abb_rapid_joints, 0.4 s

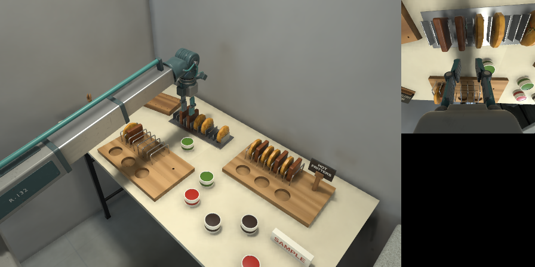R joints -5 97 202 202 1 -97 0, 904 77 905, 0 2 -100, 8 -100 -2, 30. Torso joints 531. Base. Camera 224 -673 1636, 54 54 -65, 70 -71 0
MoveAbsJ [-4.9,97.4,202.4,202.4,1.0,-97.4,0.4], vmax, fine, tool0;
g_MoveTo 29.8;
Set_torso [530.8];
Set_base [0.0,0.0,0.0];

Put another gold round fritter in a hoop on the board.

MoveAbsJ [-3.5,96.2,225.1,225.1,0.0,-96.3,-1.9], vmax, fine, tool0;
Set_base [-0.2,0.0,0.0];
